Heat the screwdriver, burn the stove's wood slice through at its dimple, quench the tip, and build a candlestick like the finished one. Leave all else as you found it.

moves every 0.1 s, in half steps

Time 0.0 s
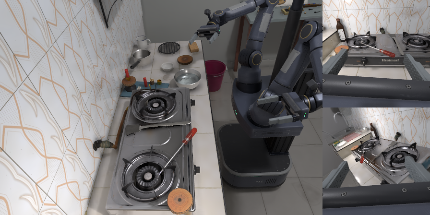C543 R535648523444515418422525558110e642628594 L579656399401514499501513599110e649624474

hold
E490502
E465507
E433514
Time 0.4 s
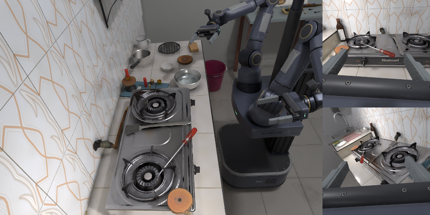C543 R535648523444515418422525558110e642628594 L579656399401514499501513599110e649624474

E407519
E399520
E411518
E441512
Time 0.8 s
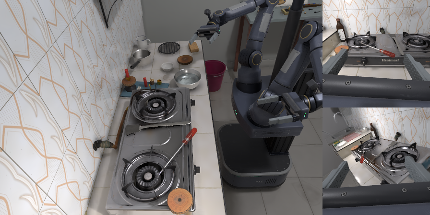C543 R535648523444515418422525558110e642628594 L579656399401514499501513599110e649624474

hold
hold
hold
hold
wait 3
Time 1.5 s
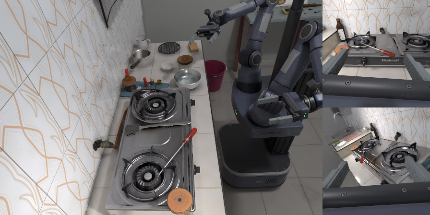C543 R535648523444515418422525558110e642628594 L579656399401514499501513599110e649624474

R500494500e500494500 L500494500e500494500
R500482500e500482500 L500482500e500482500
R500468500e500468500 L500470500e500468500
R500458500e500460500 L500458500e500460500
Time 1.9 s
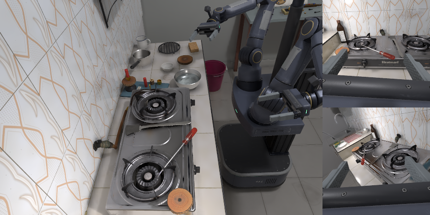C543 R535643523444515418422525558110e642625594 L579651400401514499501513599110e649621474

R500450500e502458501 L500450500e499458502
R500448500e503458499 L500448500e499460504
R500452500e501458498 L500452500e499460502
R500460500e500460500 L500458500e500460500
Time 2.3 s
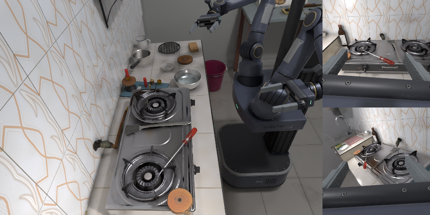C543 R535632523444515418422525558110e642616594 L579640400401514499501513599110e649612474

R500460500e499460502 L500460500e501460498
R500458500e500458500 L500460500e501458498
R500460500e500458500 L500462500e501458498
R501460498e500458500 L500460500e501458498
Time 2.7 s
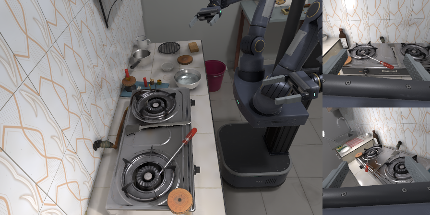C543 R535623523444515418422525558110e642606594 L579631400401514499501513599110e649602474

R499458497e500458500 L500458500e500458500
R498460499e500460500 L500458500e500460500
R500458500e500460500 L498458499e500458500
R500464500e500460500 L500464500e501460498
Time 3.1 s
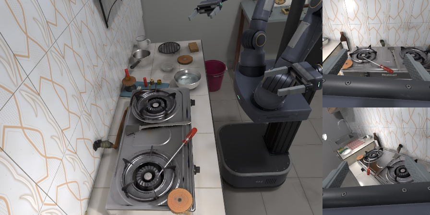C543 R535614523444515418422525558110e642597594 L579622400401514499501513599110e649593474

R500472500e497460501 L501472498e500458494
R500486500e497474501 L501486498e499474496
hold
hold
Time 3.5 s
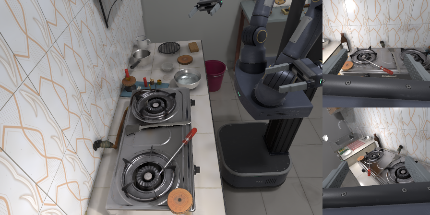C543 R535612523444515418422525558110e642592594 L579620399401514499501513599110e649588474

hold
L500498500
hold
B504503506
B512509520
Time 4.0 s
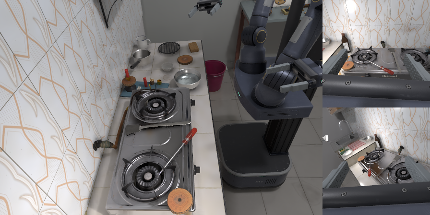C543 R535611521446515417421525556110e641592594 L580619398401514497499513599110e649588473

B519515533
B521517536
B516512526
hold
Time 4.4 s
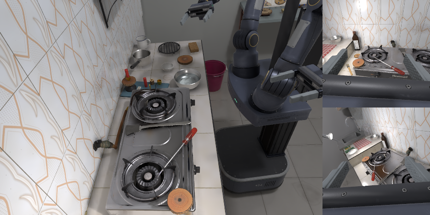C543 R524612505453516413417525549110e624592588 L581620387402515489490513599110e644588469

hold
hold
hold
hold
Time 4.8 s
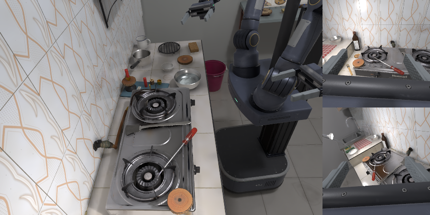C543 R526611507453515413417525549110e624592588 L582620388402514489491513599110e644588469

hold
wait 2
L498502499
L490506493499500497500
L478514484499500493500e483488484
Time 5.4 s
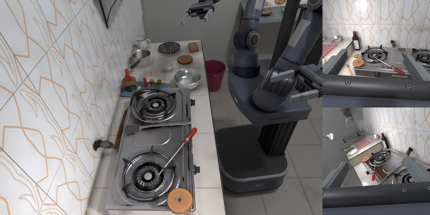C543 R526611507453515413417525549110e624592588 L581620388402515489491513599110e643588468

L466524477498500488500e470482472
L458536471497498486500e464480463
L449550466498498484500e458478452
L442564462499500482500e451478440
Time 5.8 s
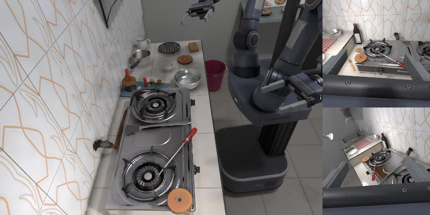C543 R526611507453515413417525549110e624592588 L572628381404525488492516598110e636583460

L438574461498502480500e447480430
L438588461500502478500e445484420
L441600464502502479500e448492413
L443610471503502482500e450502407
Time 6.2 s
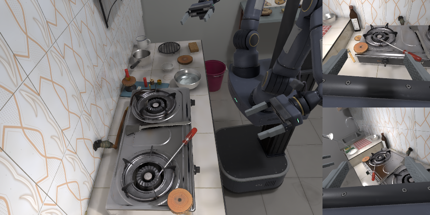C543 R526611506453515413417525549110e624592588 L558647373409539490496516599110e624580443

L444618478503504482500e453510400
L453616489505504483500e463516404
L460614498508504486500
L465612507509504489500
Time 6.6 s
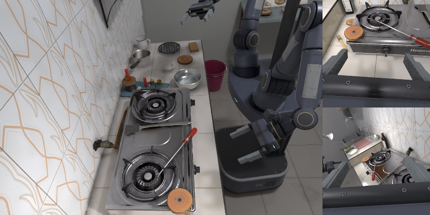C543 R526611506453515413417525549110e624592588 L547673370414551495501512599110e615583421

L469604513511504489500e483538412
L475590518510504491500e493540423
L482572516509502495500e499536435
L482560521508502497500e500534444
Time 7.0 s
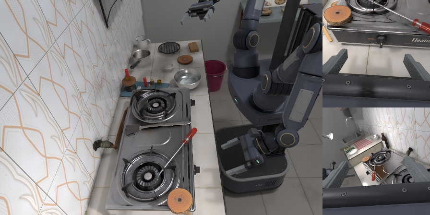C543 R526611506453515413417525549110e624592588 L541693373417556502505504600110e613592403

L488546519506502496500e501528457
L492532514505500498500e502522470
L496520509503500499500e501514481
L500508506e501506492
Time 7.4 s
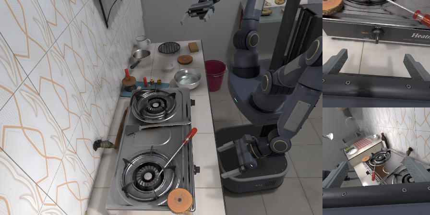C543 R526611506453515413417525549110e624592588 L539702376418557504505500600110e613597395

hold
hold
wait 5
R500500500
R497502497502500501500
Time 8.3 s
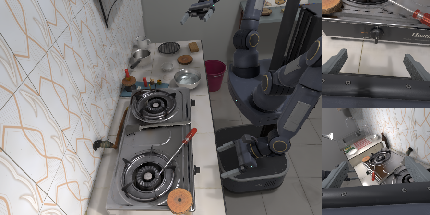C543 R525611506453515413417525549110e624592588 L539702376418557504505500600110e613597395

R493508491504502500500
R486516481507502499500
R479522474511502500500
R474530463514502502500
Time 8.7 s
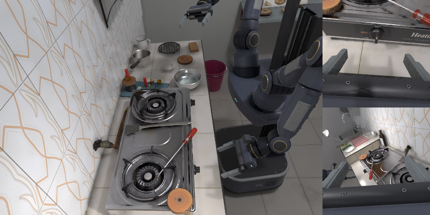C543 R522615502452520415417522552110e620590586 L539702376418557504505500600110e613597395

R470536457516502503500
R467542449519502501500
R467548445519502501500 L501498503
R468556437519502501500
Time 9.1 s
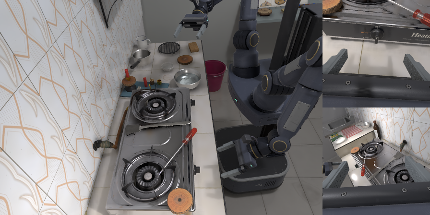C543 R515624491451531419418514555110e607585581 L539702377418557504505500600110e613597395

R471562429520500504500
R473566426520500504500e415492455
R478570423520500504500e408500455
R483574423518498503500
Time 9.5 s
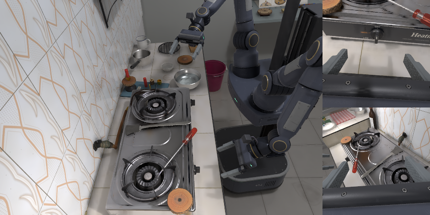C543 R509639474450542425418503557110e588583571 L539702377418557504505500600110e613597395

R493576419516496504500 L502498501
R499574419512498503500
R505572422510498502500
R514570421510498502500
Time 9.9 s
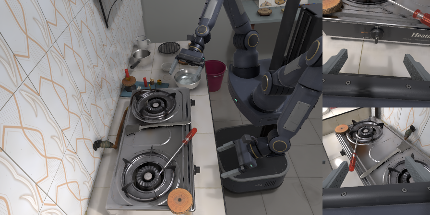C543 R508656456450549428416496555110e567588560 L539702376418557504505500600110e613597395

R518568427508498501500e415544444
R523562431504498500500e415552453
R523558440503500497500e421558456
R527554446502502496500e429560457
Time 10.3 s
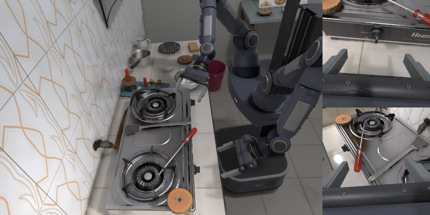C543 R512670440451553430416493554110e549599548 L539702376418557504505500600110e613597395

R527546453500504496500e438562461
R528542460500504496500e446562464
R525536467500504496500e455558468
R522532473500504494500e462556471
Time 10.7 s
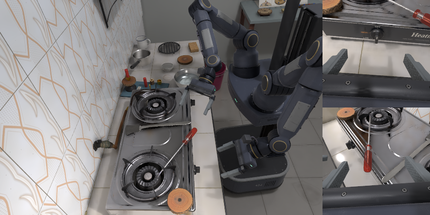C543 R517680431451555432417496556110e537612540 L539702376418557504505500600110e613597395

R520528478500504494500e467552475
R516520483500504496500e474544480
R514516487500502496500e481536483
R512512492499502497500e488528488
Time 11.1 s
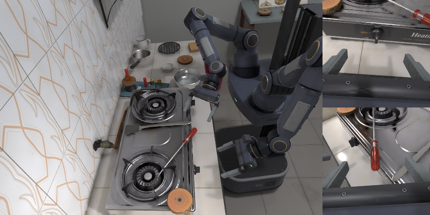C543 R521685426452557434419499558110e531622535 L539702376418557504505500600110e613597395

R508508497e492518492
R504502500500500500500e495510496
R504500502501500498500
hold
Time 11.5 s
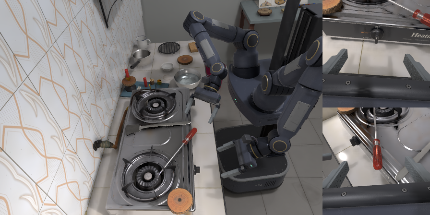C543 R522687425452558434419500559110e530624534 L539702376418557504505500600110e613597395

hold
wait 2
R501496503
R503496503
hold
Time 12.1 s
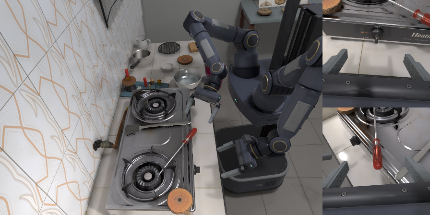C543 R522686426452558434419500559110e530624535 L539702376418557504505500600110e613597395

hold
R493508491500500500460 L490508504500500500460
R483520480499500502460 L474518504500500500460
R470534463499500502460 L455532505500500500460
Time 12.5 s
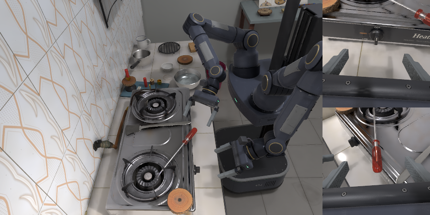C543 R519690422451557434419500559105e529626532 L535705377418557504505500600099e612599393

R464544452 L441542506500500500460
R467540455500502500460 L442542508500500500460
R475530466500502500469 L452534506500500500460
R482522475 L465524505500500500471
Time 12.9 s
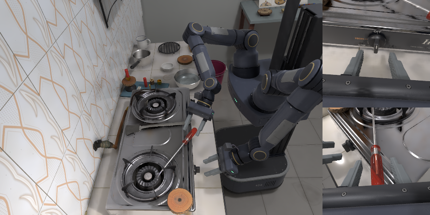C543 R512698413451558435420500560052e528634524 L523713378418557505506500600041e606609384

R484518480 L474518504
R487514484 L479514504
R490512487 L483510504
R494506493 L490504504
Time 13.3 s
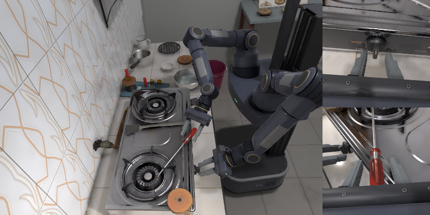C543 R509702409451558435420500560052e528638520 L518717378418557505506500600034e603614380

R498500499 L497500501
hold
R504498502500500500460 L504498502500500500466
R504498502500500500460
R501498503500500500460
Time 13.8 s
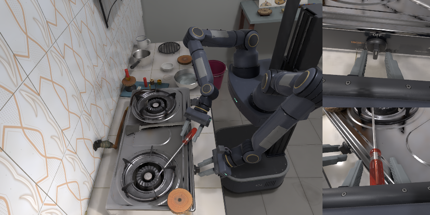C543 R509702409451558435420500560052e528639520 L518717378418557505506500600034e603614380

R501498503
R501498503499500502460
R502498501499500502465
hold
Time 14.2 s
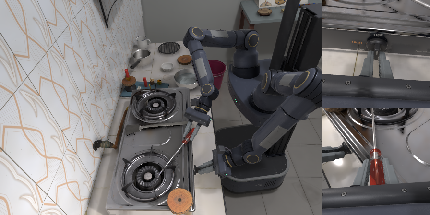C543 R509702409451557435420499560025e528639520 L518717378418558505505500600010e603614380

hold
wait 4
R507494509 L500498504511500500500
R512490518 L500496504524500499500
R521490528498500499500 L500496504533500499500
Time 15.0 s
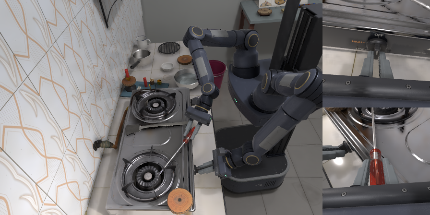C543 R510701411451557435420499560025e528638521 L518717378419557510505491599010e603614380

R527496538 L501496503535500500500
R530498541 L501496503535500500500
R532498542 L501496503537500500500
R532498542 L501496503537500500500
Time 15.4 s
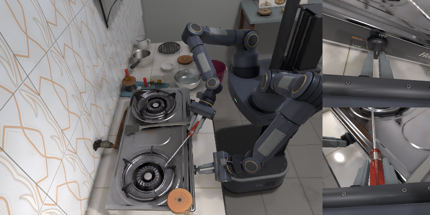C543 R516701419451557434420500560025e527636527 L518717378420554525505465594010e601616379

R530498541 L501496503535500500500
R530498541 L501496503536500498500
R523494538503498499500 L501496503538500499500
R501480522508496497500 L501496503538498499500
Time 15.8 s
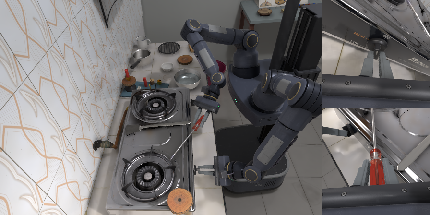C543 R522700427452558434419500559025e526633533 L518717379421547539504441581010e598621376

R477466503512496492500 L501496503535498500500
R466456494515496491500e519456506 L499496502537498500500
R463454491513494490500 L500496500537498500500
R463456489513494490500 L500496500537498500500
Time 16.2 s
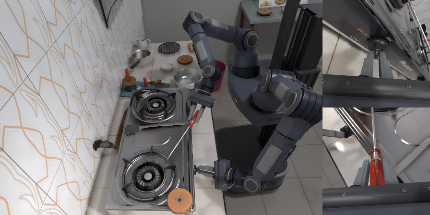C543 R516692427458567439417499556025e530624535 L518716379421536550503422562010e596627373

R461454490512496492500 L500498500537498500500
R462454488512494492500 L500498500537498500500
R463460489512494492500 L500498500536498498500
R471478486509496493500 L500498500536498498500
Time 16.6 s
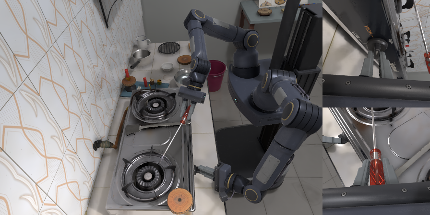C543 R507683424465576445415500553025e531623533 L518716379422522558502408538010e595635370

R479498482505498498500 L500498500536498498500e504544484
R485510483 L500498500536498498500
R491512485 L500498500535496500500
R495508491 L500498500533496499500
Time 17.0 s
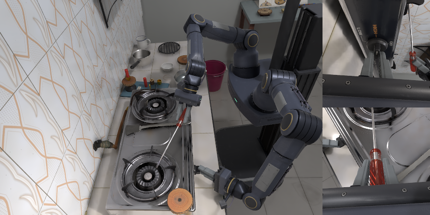C543 R503685420467578446415499552025e530626529 L518715379422507562500401512010e595644368

L500500500526496500500
R501498503 L500500500515496500500
hold
hold
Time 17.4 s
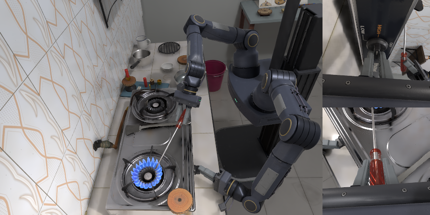C543 R502685419467578446415499552025e530627528 L518715379422500563500400499010e595648367

hold
L501500498500498500530
hold
hold
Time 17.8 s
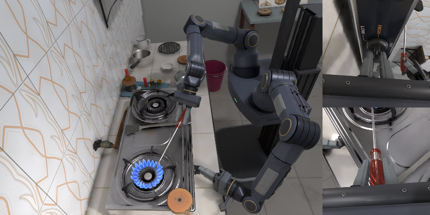C543 R502685419467578446415499552025e530627528 L518715379422500563500400499019e595648367

hold
hold
hold
L508498497
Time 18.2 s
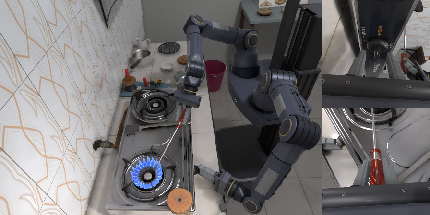C543 R502685419467578446415499552025e530627528 L518716379422500562500400499040e595648367

L521498485498498499500
L529494473491498501540
L528486464480500502540
L517480466471502501540
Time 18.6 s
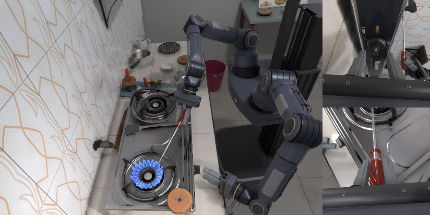C543 R502685419467578446415499552025e530627528 L523714373421504562500400507047e598645367

L502476470467500501540
L492476477466500503540
L492476479464500502535
L490476476464500502500
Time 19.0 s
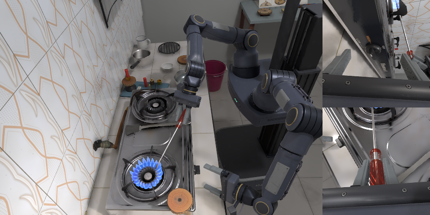C543 R502685419467578446415499552025e530627528 L522710367421519559502405532104e598636369

L490476476464500502500
L491476475464500502500
L493474475464500502500
L491474475464500502500
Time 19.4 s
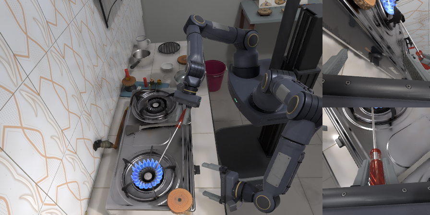C543 R502685419467578446415499552025e530627528 L520705361421532552503417556110e598627373

L491476475464500502500
L491476475464500502500
L490474476464500502500
L490474476464500502500
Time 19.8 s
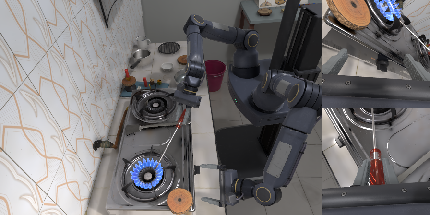C543 R502685419467578446415499552025e530627528 L518700355420544541504436577110e598620377

L491474475464500502500
L492474473464500502500
L492472473464500502500
L491472475464500502500
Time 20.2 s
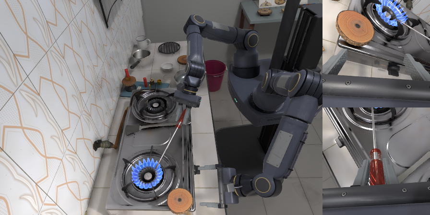C543 R502685419467578446415499552025e530627528 L515695349420552528505459591110e599613381

L491472475467500501500
L492472473464500502500
L492472473464500502500
L490472476467500501500
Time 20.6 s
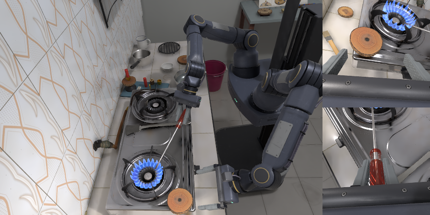C543 R502685419467578446415499552025e530627528 L513689343419557514506484599110e600609385

L492474479471500503500
L495482485480498502500
L500492494491498501500
L502496501
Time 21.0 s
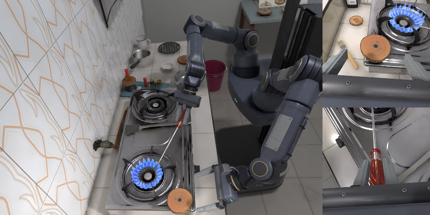C543 R502685419467578446415499552025e530627528 L512686339418558505505500600110e600606387

hold
hold
hold
hold
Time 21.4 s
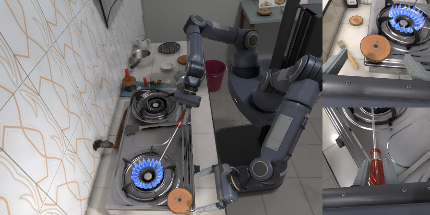C543 R502685419467578446415499552025e530627528 L512686339418558505505499600110e600606387

L503498503
hold
hold
hold
